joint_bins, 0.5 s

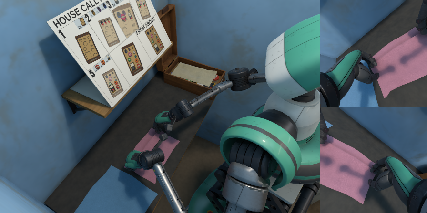R joints 64 3 -81 91 26 -81 72, 442 161 49, -8 5 -100, 97 23 -7, 24, tips 15 28 124, 24 66 125, 6 66 126, -10 40 66, -21 39 59. L joints -20 47 17 130 35 -71 34, 393 352 49, -6 -7 -100, -97 -22 7, 24, tips 15 -27 125, 24 -66 126, 6 -66 125, -10 -40 66, -22 -39 60. Torso joints 235. Base. Camera 33 573 912, 47 -46 -76, -72 -69 -3

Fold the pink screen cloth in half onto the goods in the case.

130 121 131 108 128 140 120 63 128 128 128 128 128 128 128 128 128 128 128 128 128 128 128 146 132 115 113 126 134 127 63 128 128 128 128 128 128 128 128 128 128 128 128 128 128 128 128 128 128 128
